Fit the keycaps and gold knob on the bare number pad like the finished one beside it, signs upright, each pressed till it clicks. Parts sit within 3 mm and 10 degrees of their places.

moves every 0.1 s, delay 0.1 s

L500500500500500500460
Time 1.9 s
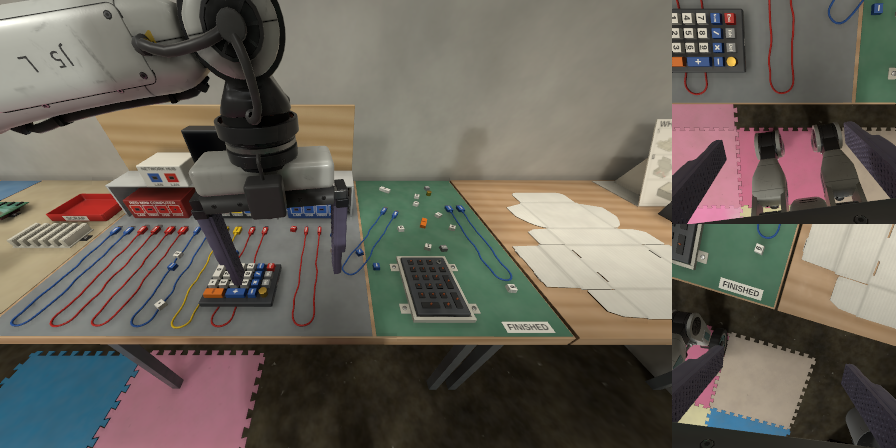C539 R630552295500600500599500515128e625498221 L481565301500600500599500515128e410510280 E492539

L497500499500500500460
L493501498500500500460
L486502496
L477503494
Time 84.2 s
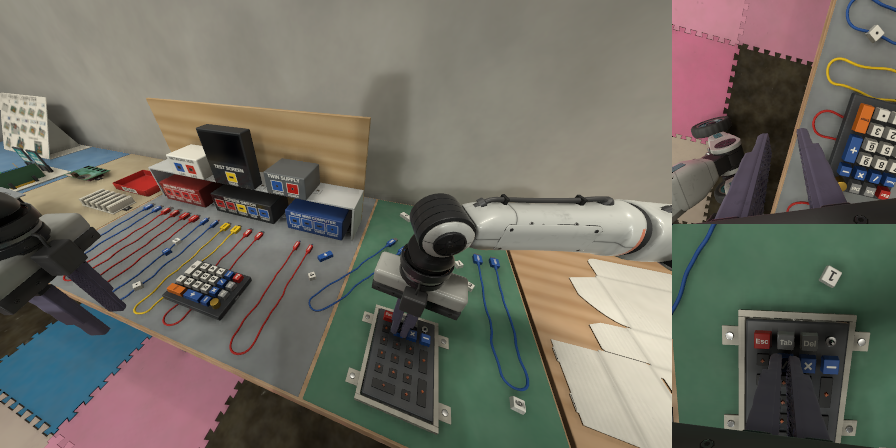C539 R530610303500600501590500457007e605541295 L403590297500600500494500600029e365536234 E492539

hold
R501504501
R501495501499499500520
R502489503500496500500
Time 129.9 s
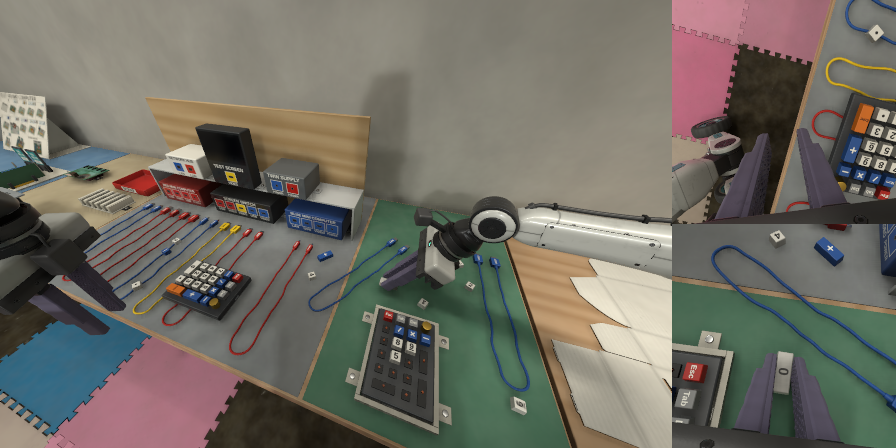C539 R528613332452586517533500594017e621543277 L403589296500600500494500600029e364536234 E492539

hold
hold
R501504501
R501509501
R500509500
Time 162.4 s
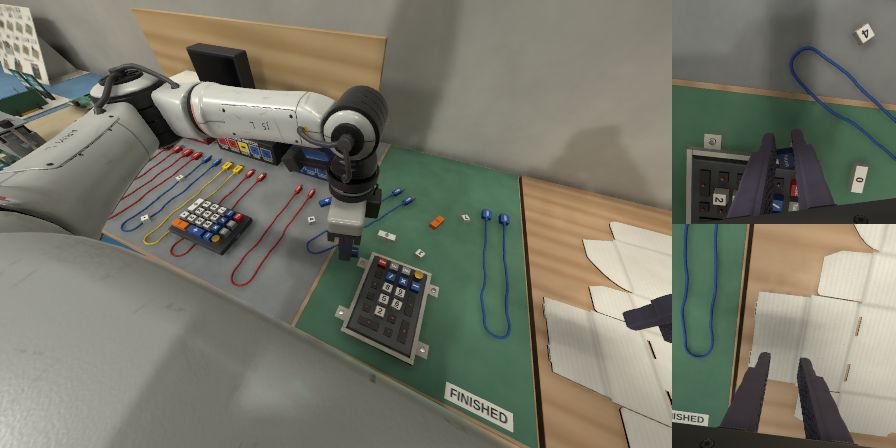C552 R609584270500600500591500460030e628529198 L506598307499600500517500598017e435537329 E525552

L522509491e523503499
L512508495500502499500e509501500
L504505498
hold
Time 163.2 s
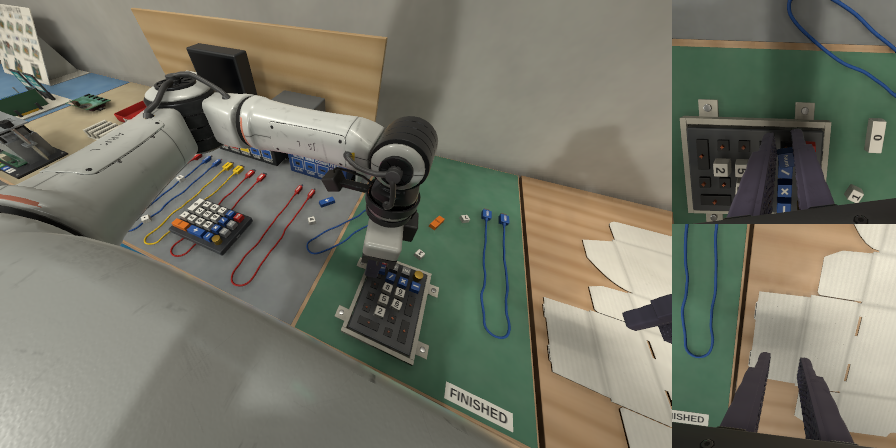C552 R609585270500600500591500460030e629529198 L516603302500600500524500597017e446538329 E525552

L499507500
L500507500
L500506500
L500504500500500500510
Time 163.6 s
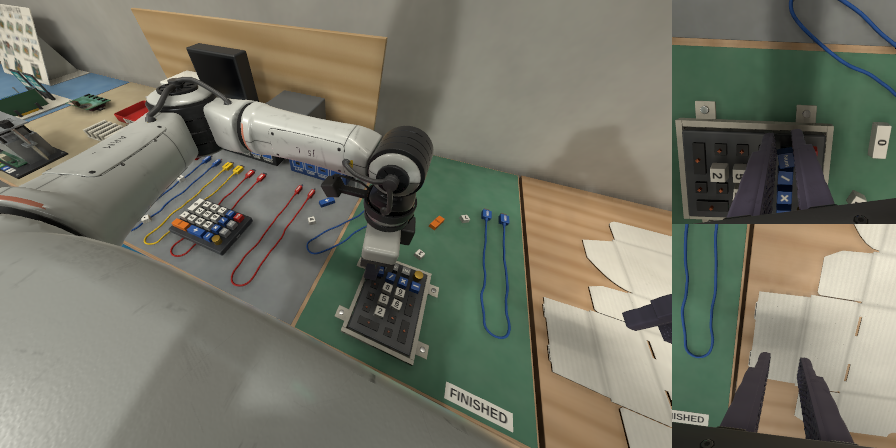C552 R609585270500600500591500460030e629529198 L516605302500600500523500597017e446540329 E525552

L500502500500500500504
hold
hold
hold
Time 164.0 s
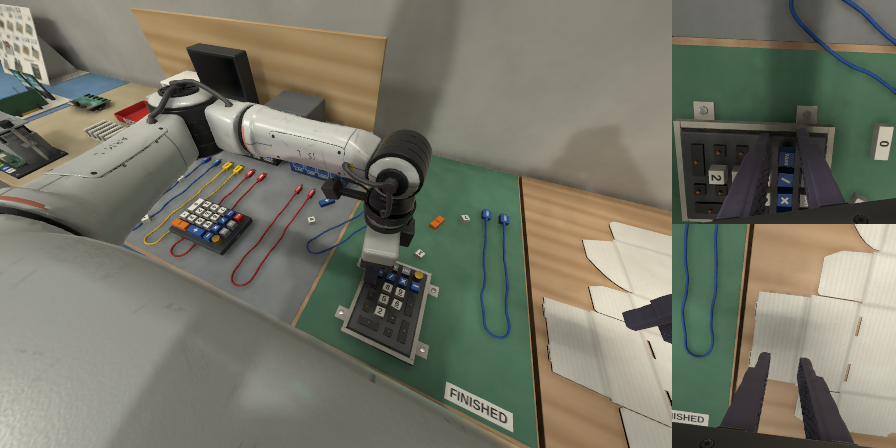C552 R609585270500600500591500460030e629529198 L516607302500600500523500597027e446540329 E525552

hold
hold
hold
L500492500
L501486500
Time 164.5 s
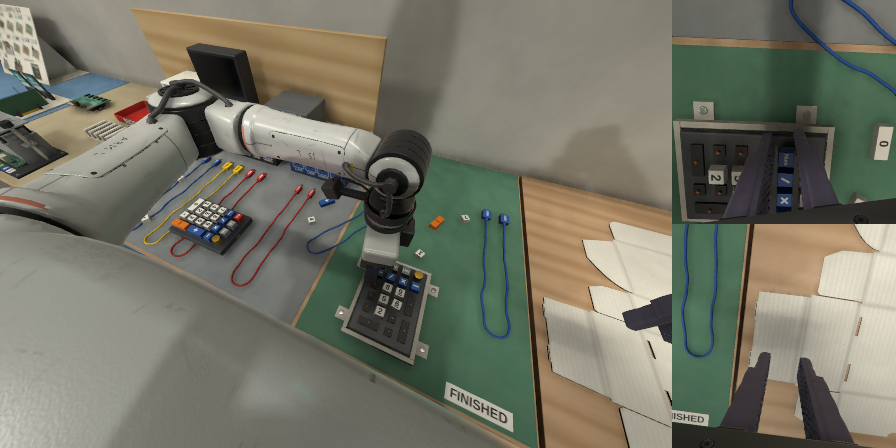C552 R609585270500600500591500460030e629529198 L516606302500600500523500597021e446540329 E525552

L508491498
L514500496
L511503498
hold
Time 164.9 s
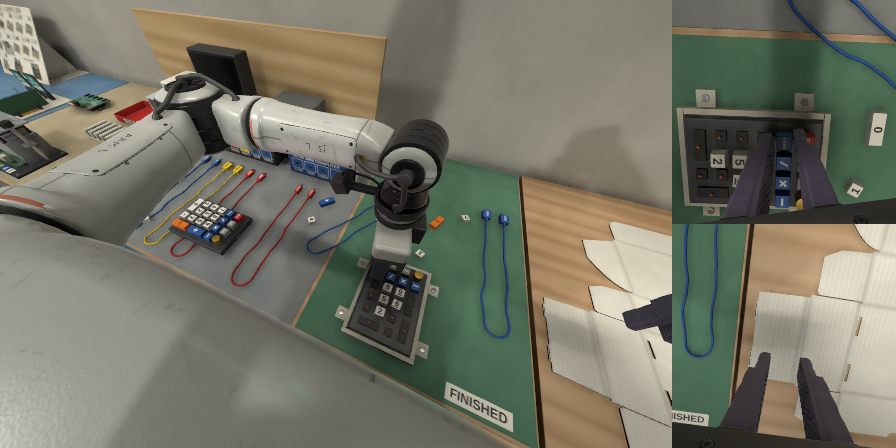C552 R609585270500600500591500460030e628529198 L520603301500600500523500597021e449539328 E525552

hold
L500500499500500500486
hold
hold
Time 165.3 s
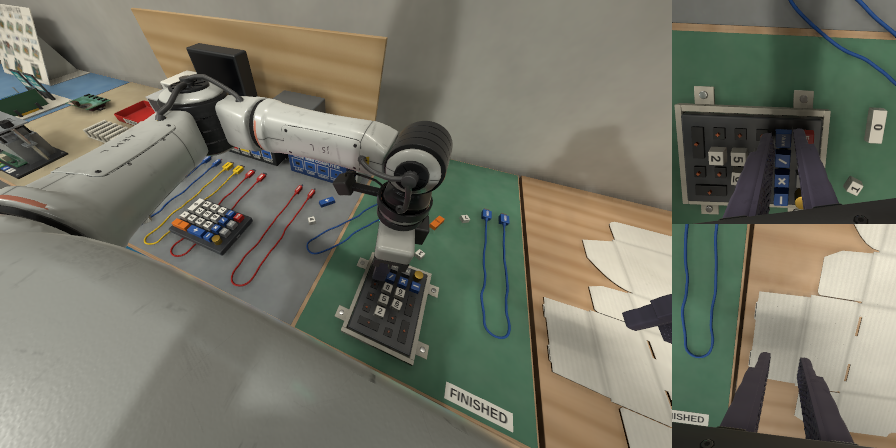C552 R609585270500600500591500460030e629529198 L520604301500600500523500597018e451539328 E525552

hold
L500501500
L500504500
L500507500
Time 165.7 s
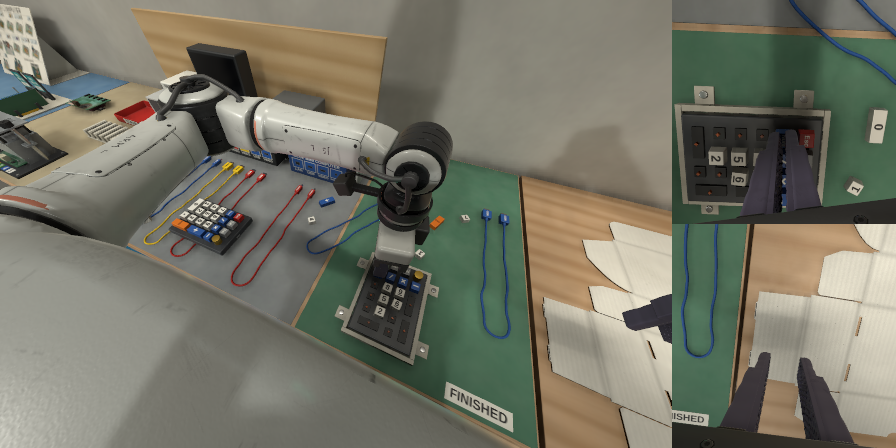C552 R609585270500600500591500460030e629529198 L520604301500600500523500597005e451539328 E525552

L500507501
L500510501
L500513501
L500515500
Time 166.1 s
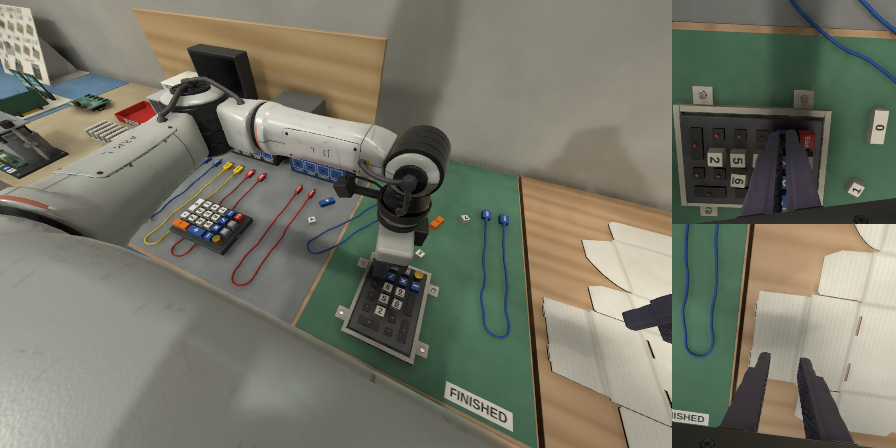C552 R609585270500600500591500460030e629529198 L521605301500600500523500597005e451540329 E525552

hold
hold
L500504500
L500495501500499500523
L498489503500498499500
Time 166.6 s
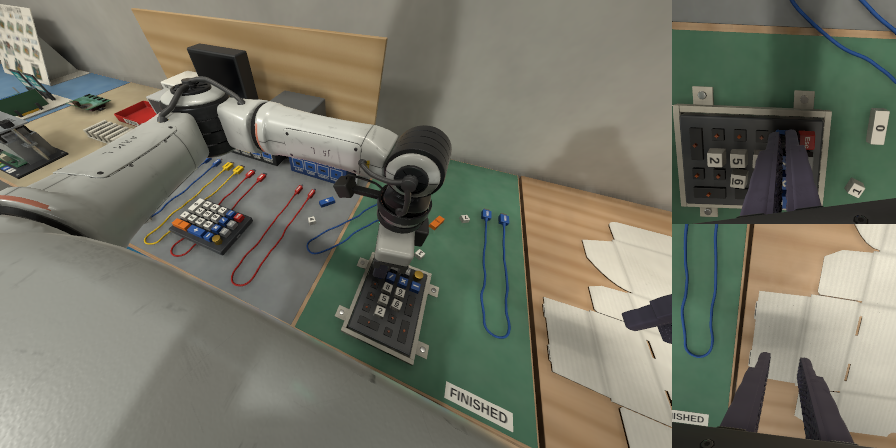C552 R609585270500600500591500460030e628529198 L520605301499600500523500597005e451540328 E525552

L494486507500497499500
L487487519500494500500
L480489532500490500500
L472491544500486500500
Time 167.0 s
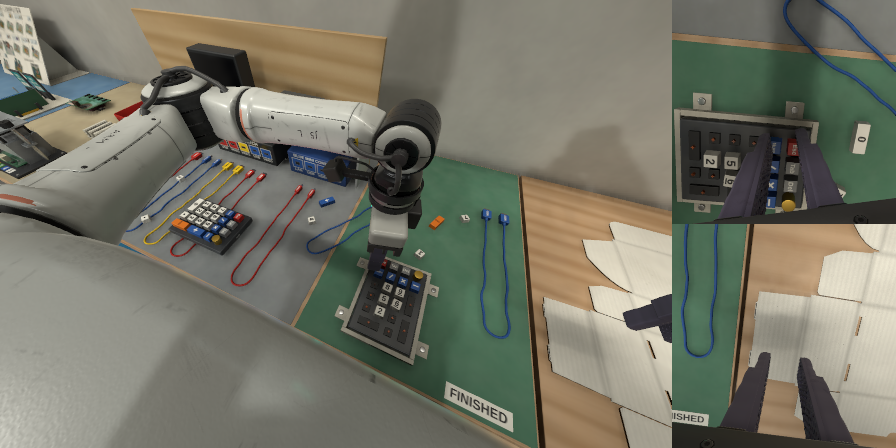C552 R609584270500600500591500460030e628529198 L516599307500600500516500599028e446537329 E525552

L466494551500483500500
L464498554500479500500
L464502555500477501500
L464507555500479501500
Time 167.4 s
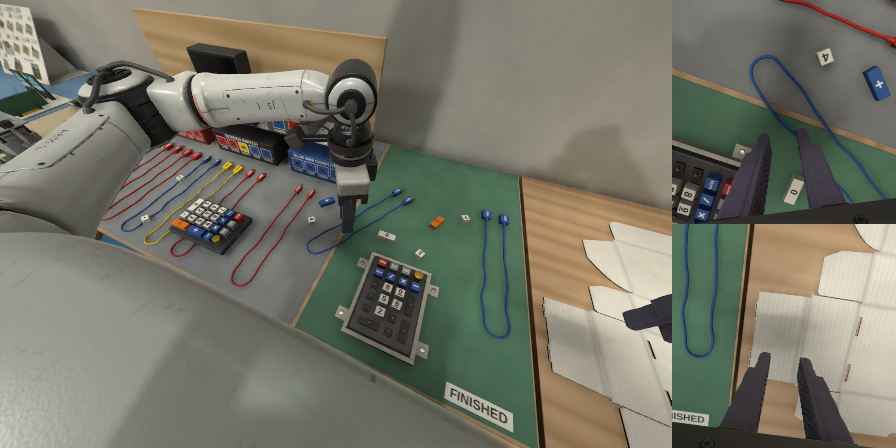C552 R609585270500600500591500460030e629529198 L504597326501600500492500600028e429536328 E525552

L465511552501482500500
L470515544501485500500
L477517535501488501500
L486517521501492501500
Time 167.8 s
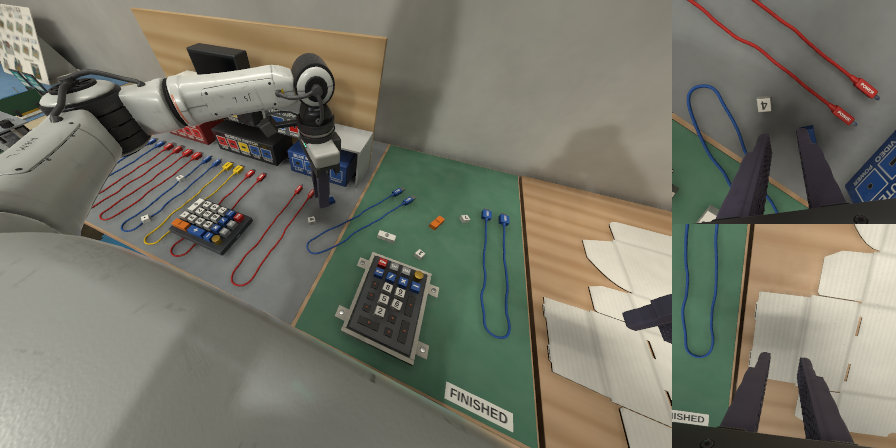C552 R609585270500600500591500460030e629529198 L488602350500600499462501593028e417538325 E525552

L494514509501495500500
L498508503
hold
hold
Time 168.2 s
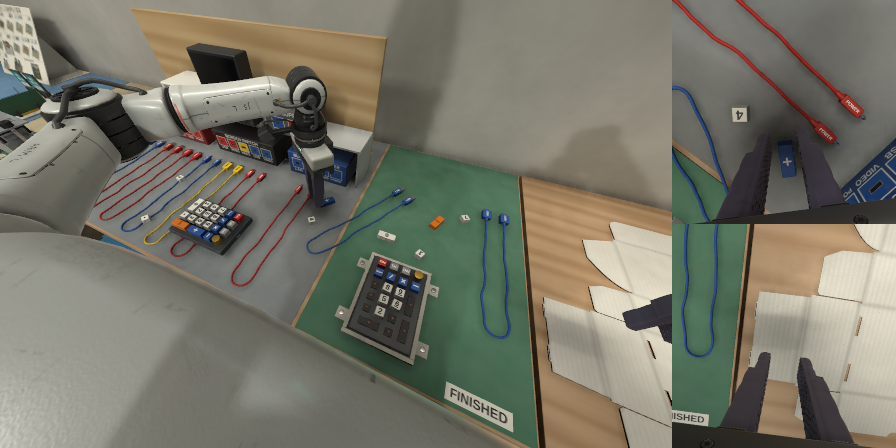C552 R609585270500600500591500460030e629529198 L485607354500600500456500590028e416540324 E525552

hold
L501508500e500499500
L501516500500501500500
L500515499
L499509499
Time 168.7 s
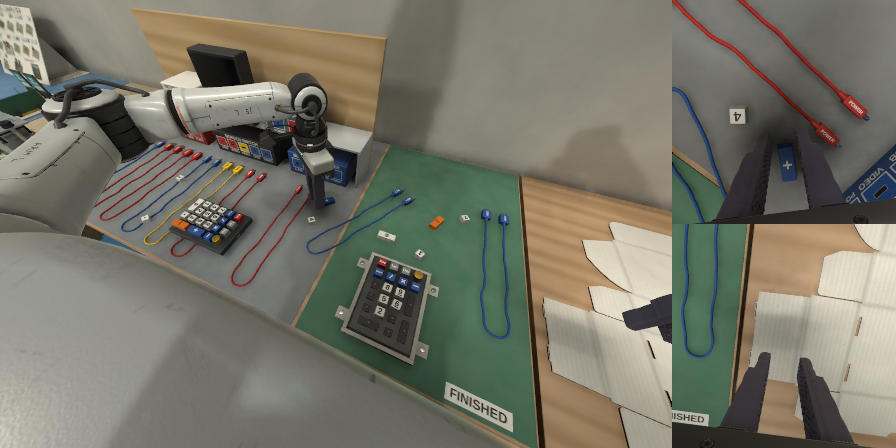C552 R609585270500600500591500460030e629529198 L485610354500600500456500590028e416540325 E525552

L500503500
hold
L500500500500500500472
L500500500
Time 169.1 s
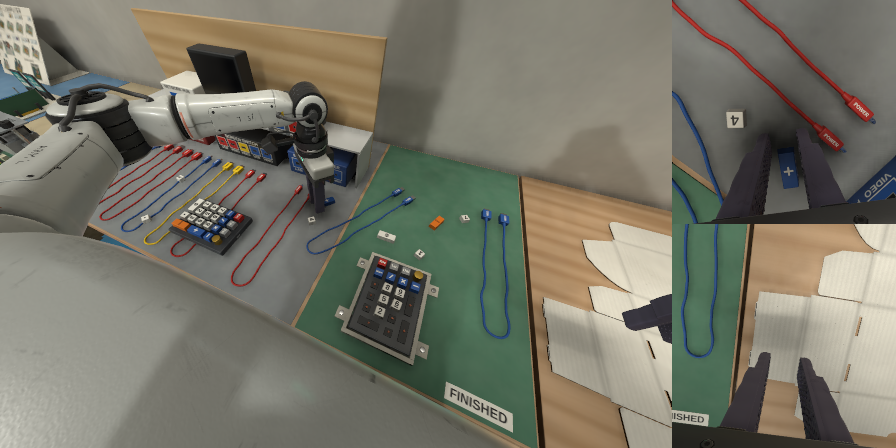C552 R609585270500600500591500460030e629529198 L485613354500600500457500590028e416541324 E525552

hold
hold
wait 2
L500495500
L500489499
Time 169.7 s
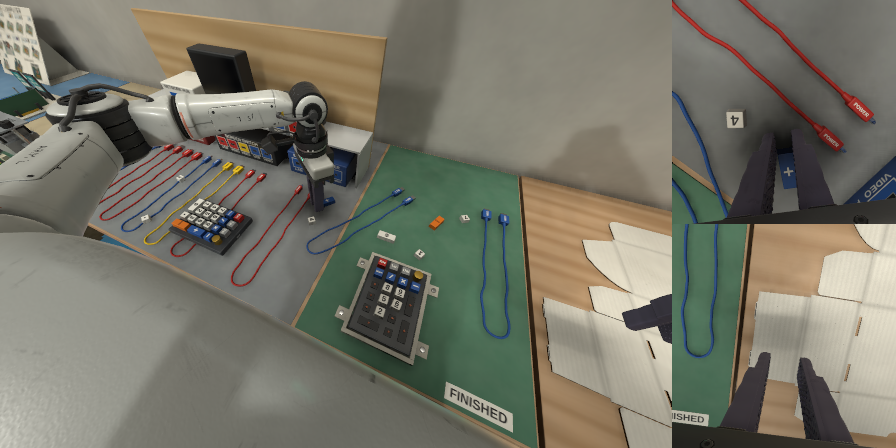C552 R609585270500600500591500460030e629529198 L485613354500600500457500590017e416541324 E525552

L503482495500499500500
L507477489500497500500
L515476476500495500500
L522478464499492500500
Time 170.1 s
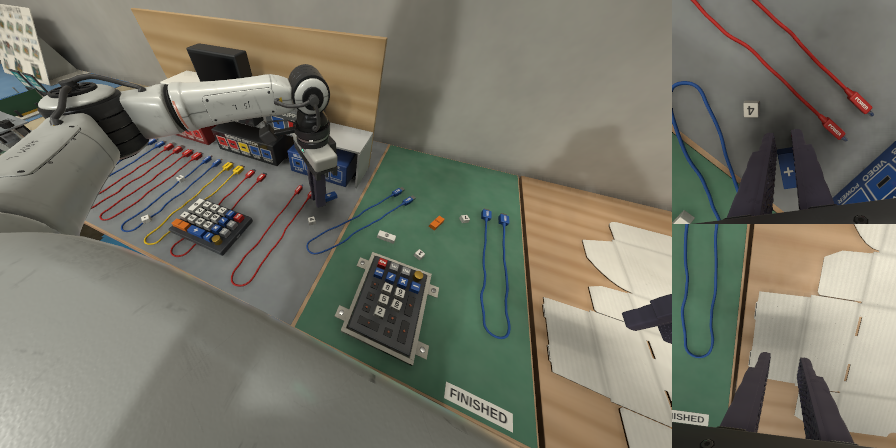C552 R609585270500600500591500460030e629529198 L487605350500600501454500589017e416539325 E525552

L528482454499489500500
L532485447499487500500
L534489444500484500500
L535493444499480500500e536494507
